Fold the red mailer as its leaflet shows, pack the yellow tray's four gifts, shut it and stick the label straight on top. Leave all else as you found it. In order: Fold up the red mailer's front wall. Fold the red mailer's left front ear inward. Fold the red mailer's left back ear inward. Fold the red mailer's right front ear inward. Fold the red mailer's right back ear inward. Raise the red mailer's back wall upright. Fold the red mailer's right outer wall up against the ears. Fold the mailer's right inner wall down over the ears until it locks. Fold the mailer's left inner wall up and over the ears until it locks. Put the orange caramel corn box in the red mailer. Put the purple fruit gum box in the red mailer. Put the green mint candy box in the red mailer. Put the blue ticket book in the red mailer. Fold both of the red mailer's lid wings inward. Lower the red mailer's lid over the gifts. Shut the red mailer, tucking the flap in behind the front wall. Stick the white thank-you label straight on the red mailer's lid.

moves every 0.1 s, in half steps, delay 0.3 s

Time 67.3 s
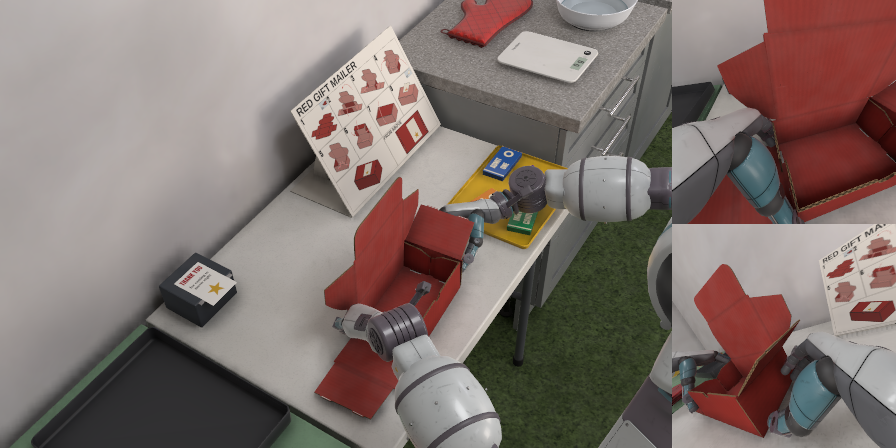C544 R532821556456549425411482541066t521515653i530601654m506601654e683775553 L496820505528590533585492448119t518519648i526365650m507374653e554782370

R496504488500496500500 L507502507517502495500t501500499i502500500
L510502509525502490500t502500499i502500499m501498500
L512502510530502487500t500503497i502497497m501495500
L512502512536502486500t504507496i504495495m502490498
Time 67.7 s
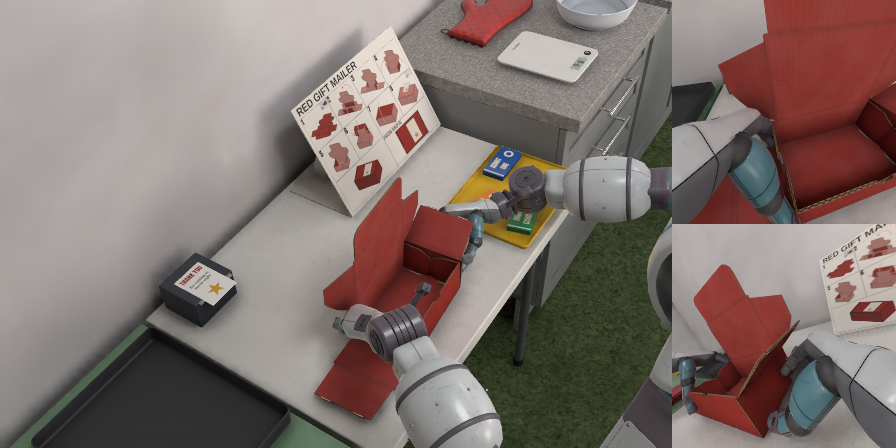C544 R532821556456549425411482541066t521515653i529601655m506601654e683775553 L496820505528589535585493449119t516522648i524362649m507373653e555782369

L514502512538502486500t507507496i505495496m503487496
Ri502504500 L514502514538502486500t508506496i505497497m504487493
L512502512534502486500t507502497i503499500m503493495
L508502511529500489500t501500498m500500499
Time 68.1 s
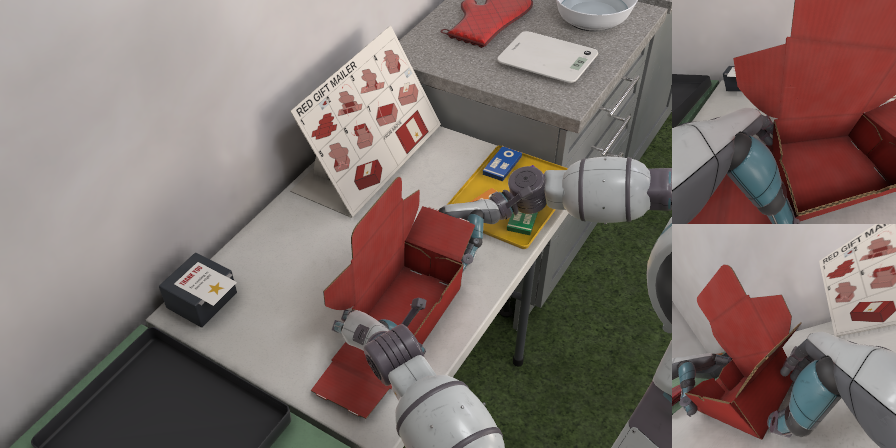C544 R532821556455549425411482541065t521515653i529599655m506601654e683775553 L497820507535579551586496448119t516525644i526358645m503366652e558783365

Ri502498500 L506502509521498492500t498500496i502502502m499504501
Ri501497500 L506502509t497493504i501502501m499503501
Lt505480509i500509503m500505501
Ri500497500 Lt508467511i499516505m500508501
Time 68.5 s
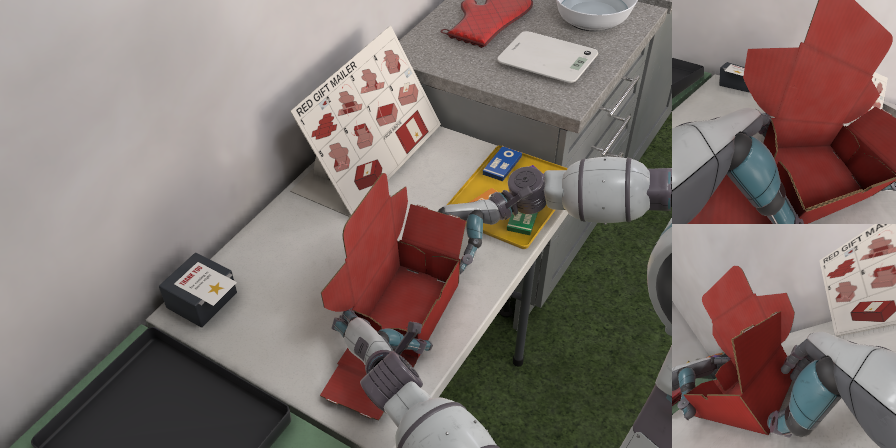C544 R532821555456549425411482541068t521515653i530604655m506601654e683775553 L499819509542561568585500447119t522527643i530353642m507356646e560782361

L503500506t509459510i499520507m500511502
Ri501494500
Ri501493500 L501500506502498500500i499515505m500509502
hold
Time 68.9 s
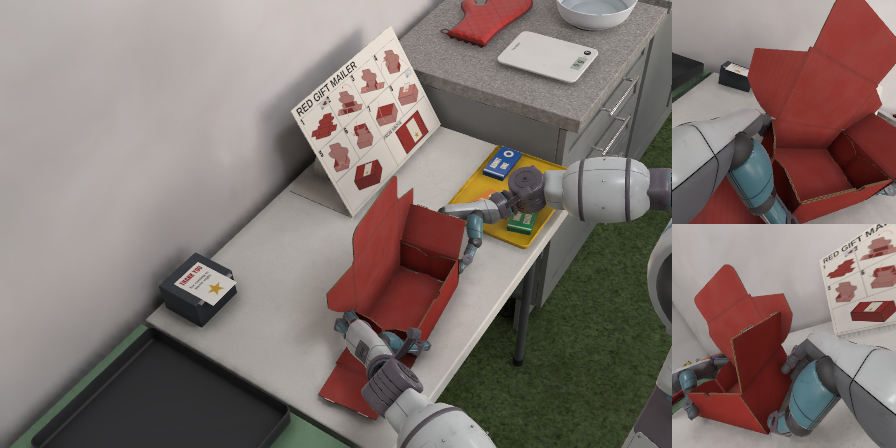C544 R532821556456549425411482541068t521515653i530605654m506601654e683775553 L500819509543558569585500447119t518521646i530359644m506361648e560782361

Ri502492500 Li499515505
hold
Ri502491500
hold
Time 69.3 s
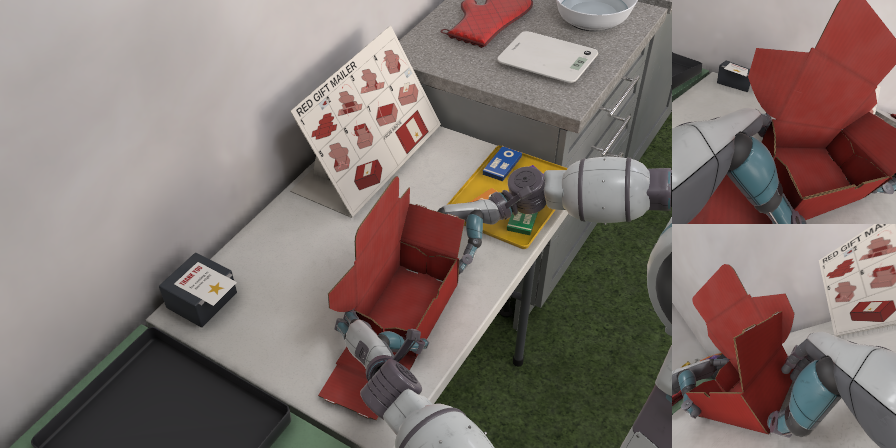C544 R532821556455549425411482541068t521515653i529605654m506601654e683775553 L500820509543558569584500446119t520517648i529361645m506363648e559781361

hold
R499494494506488509500i502492501
R496484501511480520500
R492476503519478527500
R494474501523480527500i502496500
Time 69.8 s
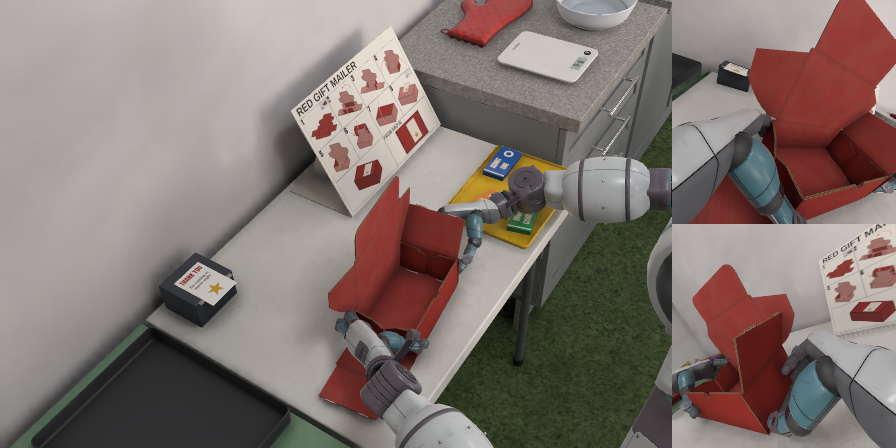C544 R532821556455549425411482541066t521515653i529602654m506601654e683775553 L500820509544558569584501446119t520517648i529362645m506363648e559781361

R496476501522484523500i502499500 Lt505469506m499508502
R498480500519488519500i502501500
R498482502515490516500i502504500 Lt502470505i500513505m498508501
R499482504514490514500i502505500e489496506
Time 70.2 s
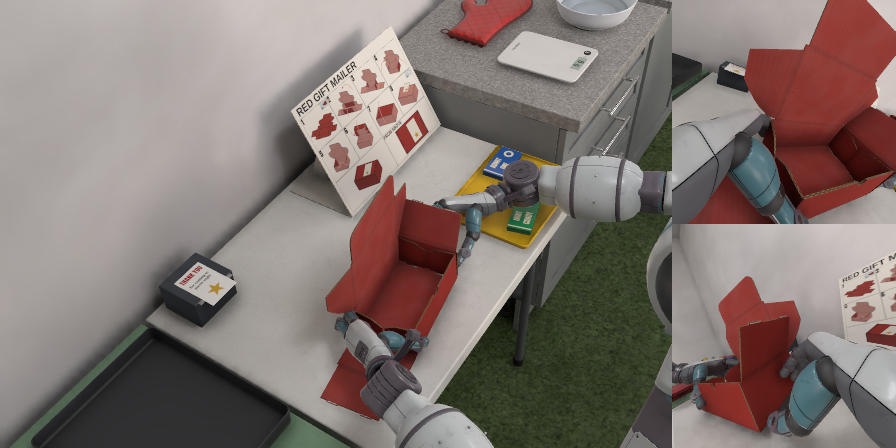C544 R531816558456551426411462527063t521515653i530595655m506601654e678778550 L500819509543557570585501447119t523517649i528361644m507363648e559781361

R499480508514488514500i501506500e485496509 Lt500472505i501512505m498507501
R500482510515490516500i501506500e485498507
R502484510513490516500i500505500 Lt499474505
R500482512513490516500i500505500 Lt498475505
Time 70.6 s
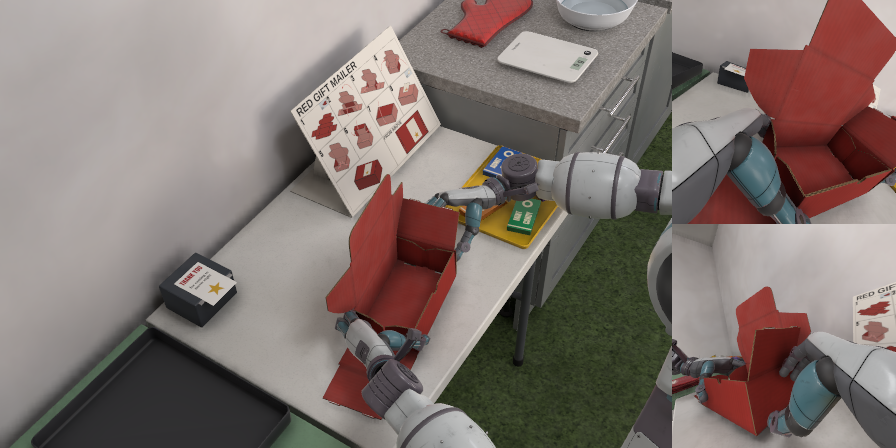C544 R531812560455555430415449515064t521515653i531597655m506601654e675778550 L500819510543557570585501447119t525517649i528360644m505363648e560782361

R500482512513490516500i499504500
R500484512512490514500i499504500 Lt497476504i502512504
R500484510512490514500 Lm500507501
R500484512513492516500
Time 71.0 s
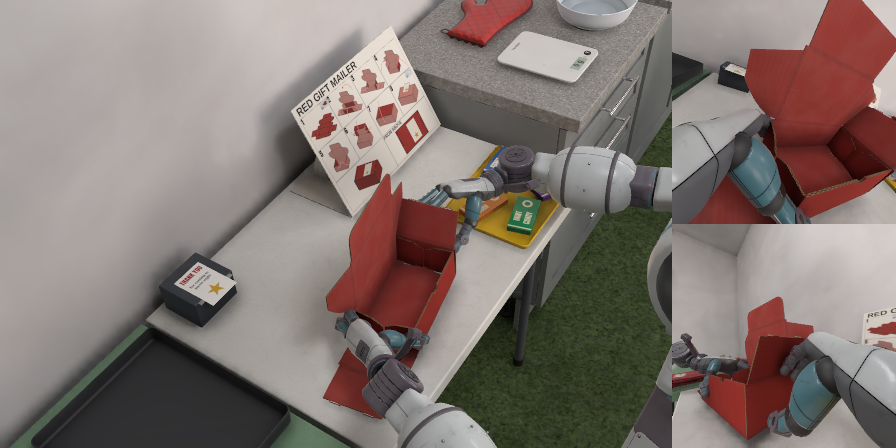C544 R531809562453556432420440506066t521515653i531600655m506601654e673778550 L500819510542557570585501448119t524517649i528360644m506363648e560782361

R499488508511492516500 Lt498474505i501513505m499509502
R497488507511490516500 Lt499472505i501514505m499510502
R495488505510490514500i500501500 Lt499471505i501515505
R495492505512490514500
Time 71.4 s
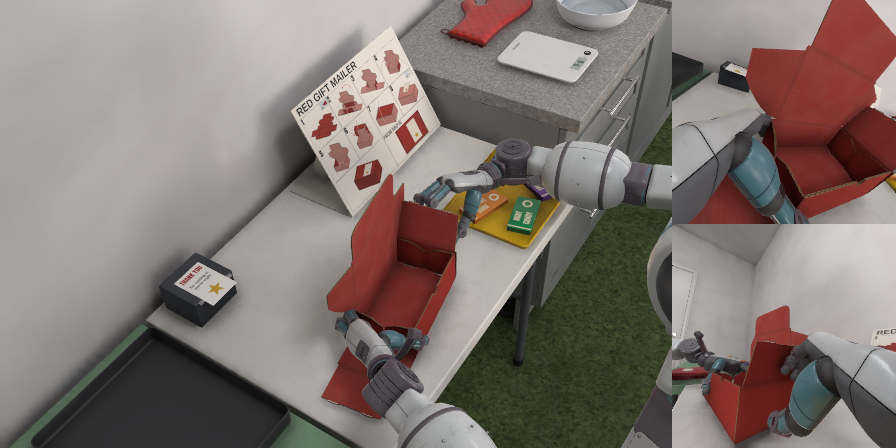C544 R531806564451557434427432496067t521515653i530602654m506601654e670778551 L500820510543557570585501448119t523517648i529361644m506363648e560782361

R494492503512492514500
R494492501513492516500
R494494501511490516500i500500501
R494494499510490514500
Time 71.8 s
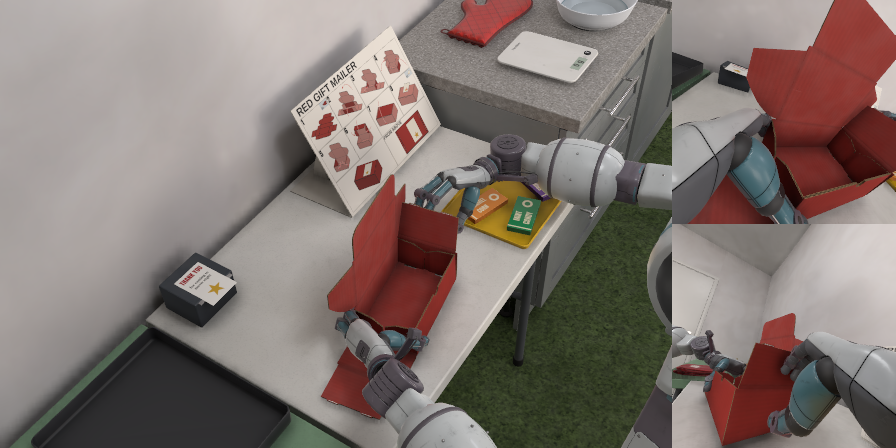C544 R530804565450557435435425485067t521515653i530602654m506601654e666778551 L500820510543557570585501448119t522517648i530362644m506363648e560782361

R494496499508494509500
R498498500 Lt500473505i500513505
Ri500501499
hold
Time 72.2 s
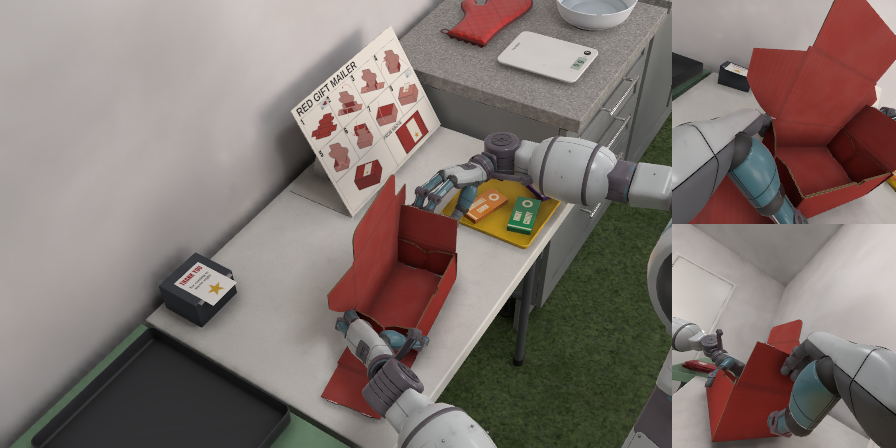C544 R529803566447557437444421475066t521515653i530601655m506601654e661778551 L500819510543557570585501448119t521517649i530361644m506362648e560782361

Lt500475504
R492498499503496506500i501501500 L500500500496500503500
R480496501513490516500e463490510 L500498500494500503500t500476504i500513505
R468494491520484525500e447488511 L500498502492500503500
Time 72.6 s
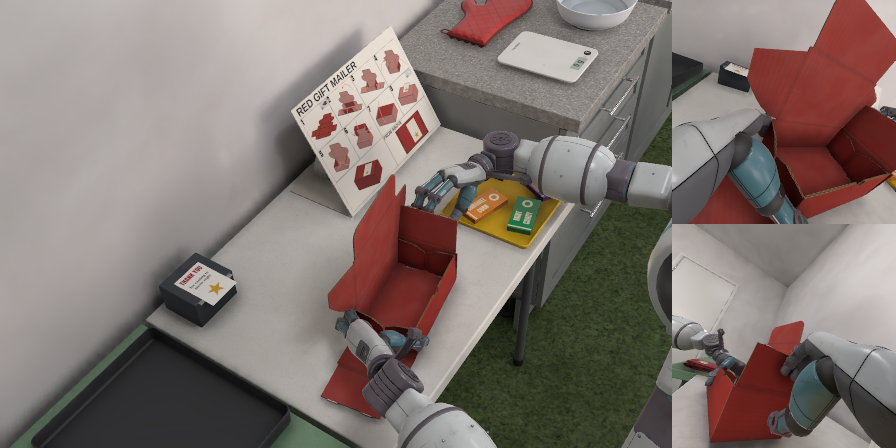C544 R529803566447557437445420475066t521515653i530601654m506601654e660778551 L500819510543557570585501448119t521517649i530361644m506363648e560782361

R461496474523482529500 L502500502491500506500
R463504458523484527500i500502500 L502500502491500506500
R466508455522486525500
R471512460521490515500
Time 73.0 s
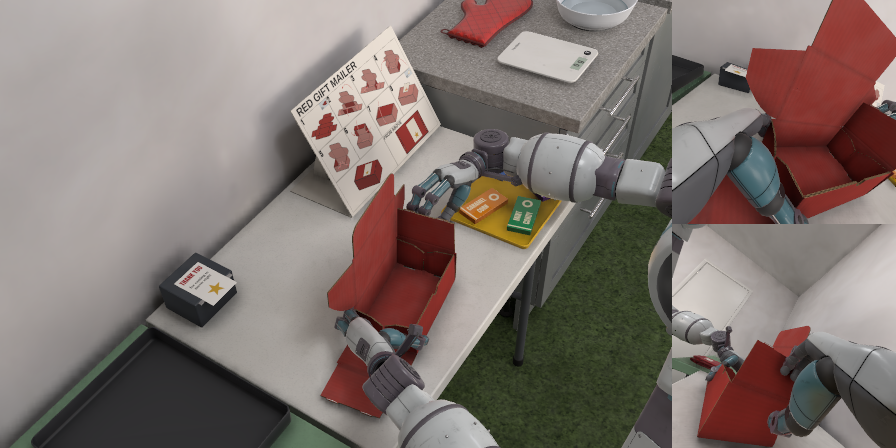C544 R524802565445556438457417463066t521515653i530600654m506601654e655776553 L500819510541560568585500448119t522516649i529360644m506362648e560782362

R476516465520494501500
R481516473525498490500t500504500i500496500m500497500 Lt499478504
R488512478532500485500t500505500i500495500m500495500
R491512483536500482500t500501500m500495500
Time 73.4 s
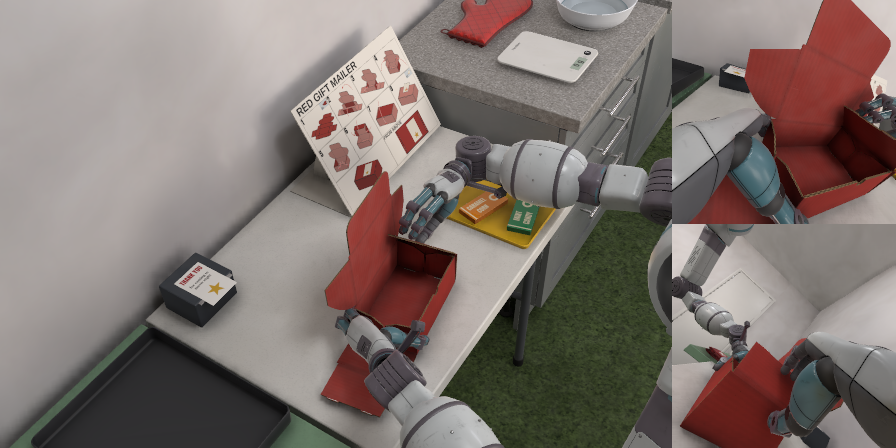C544 R517804557443558442472420447066t521515653i530601654m506601654e645777551 L500819510540563567586500448119t522517649i529360644m506362648e561783362

R493514485535500480500i500495500m500495500e520480533
R494518489536500482500i500495500m500495500
R497518494538500482500i500495500m500495500 L500502502498502500500
R497520494538500482500i499500500m500495500
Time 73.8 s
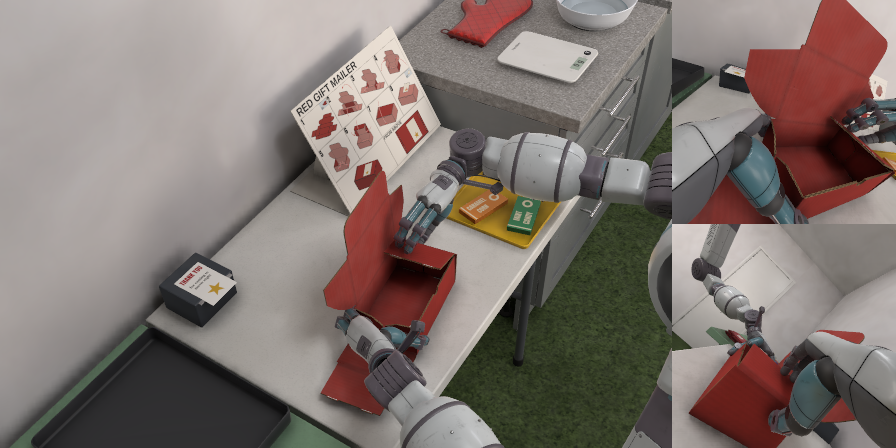C544 R516807554450574455465435433060t521517653i530599654m506596654e648775554 L500819510540563567586500448119t522517649i529360644m506363648e561783362

R497518492536500482500t500499500i500501500m500499500 Lt499476504i502514505m498511502
R497522494536500482500t501507500i500497500m500499500
R497524496535500480500m500499500
R498524498536500484500 Lt499474505i501516506
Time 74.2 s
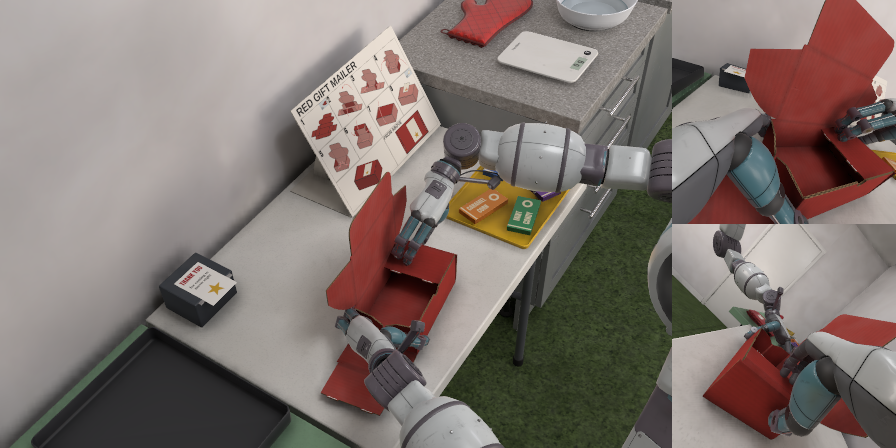C544 R515811553460588475458459419057t521516653i530596654m506591654e650771560 L500819510540563567586500448119t522518648i529360644m506363648e561783363

R500520498535502490500t500505500i500496500m500496500
R504522499532502499500i500495500
R506520501530502511500t500503500m500496500
R509520503526502522500t500504500i500495500m500496500
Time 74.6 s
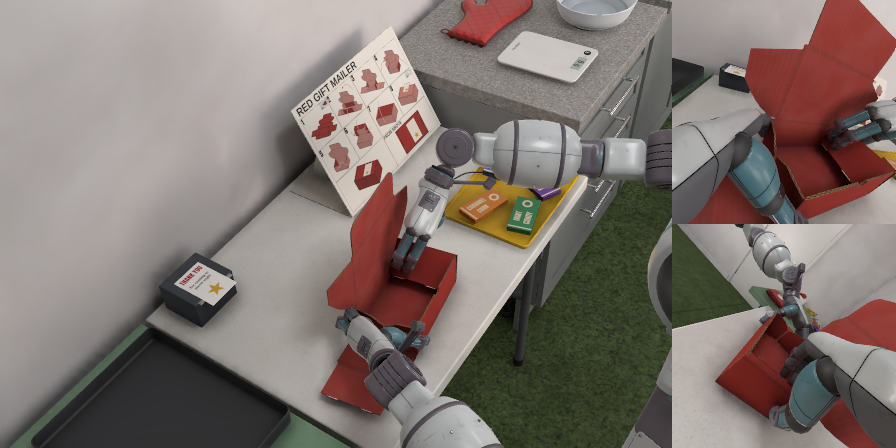C544 R515816553471596498455484412049t522523653i530593654m506591654e648767565 L500819510540563567585500448119t522518648i530361644m506363648e561783363

R511518502523502531500
R511516506518502536500t500504499i500495499m500497499
R511514508517502540500t500504499i500495499m500497499
R511510508506502537500m500497500
